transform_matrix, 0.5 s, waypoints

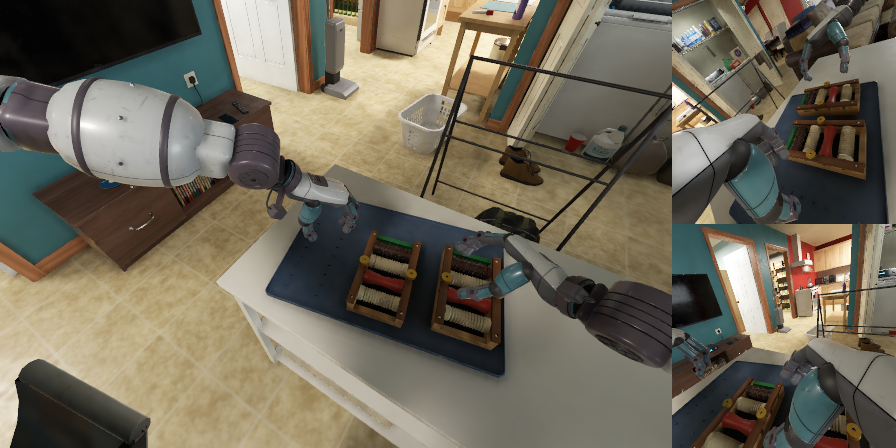R 561 -107 961, -1 67 -74, 99 10 9, 83, tips 21 6 153, 33 110 155, 9 110 154. L 562 197 958, 1 -1 -100, -71 70 -2, 60, tips 21 -18 153, 34 -98 155, 9 -98 154. Camera 169 28 1472, 61 23 -76, 36 -93 0
right matrix: -0.134 0.991 -0.007 0.561 0.731 0.104 0.675 -0.107 0.670 0.085 -0.738 0.961; gripper: 0.083; thumb: 0.021 0.006 0.153; index: 0.033 0.110 0.155; middle: 0.009 0.110 0.154
left matrix: -0.705 -0.710 0.009 0.562 -0.710 0.705 -0.013 0.197 0.003 -0.015 -1.000 0.958; gripper: 0.060; thumb: 0.021 -0.018 0.153; index: 0.034 -0.098 0.155; middle: 0.009 -0.098 0.154

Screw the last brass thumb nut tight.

right matrix: -0.134 0.991 -0.011 0.562 0.731 0.106 0.674 -0.109 0.669 0.083 -0.738 0.962; index: 0.033 0.109 0.155; middle: 0.009 0.109 0.154
left matrix: -0.644 -0.765 0.007 0.560 -0.765 0.644 -0.006 0.207 0.000 -0.010 -1.000 0.963; thumb: 0.022 -0.018 0.153
